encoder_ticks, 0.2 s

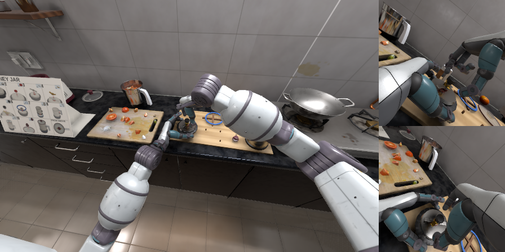R joints 86 24 -64 112 43 -83 40, 677 102 95, 0 -1 -100, 83 55 -1, 44, tips 21 14 150, 21 102 151, 9 54 92. L joints 19 17 -9 125 15 -32 74, 663 110 41, 55 -77 -31, -83 -54 -14, 119, tips 23 -2 155, 38 -152 142, 7 -131 154. Torso joints 442. Base. Head 10 47. Camera 213 13 547, 67 12 -73, 17 -99 0
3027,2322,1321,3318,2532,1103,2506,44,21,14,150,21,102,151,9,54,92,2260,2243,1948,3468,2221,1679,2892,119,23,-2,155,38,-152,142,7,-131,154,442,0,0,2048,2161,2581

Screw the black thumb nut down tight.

3036,2343,1328,3287,2658,1195,2300,45,22,13,152,21,104,154,9,54,93,2260,2243,1949,3469,2221,1677,2893,104,21,-28,155,37,-152,142,7,-107,155,442,0,0,2048,2160,2581
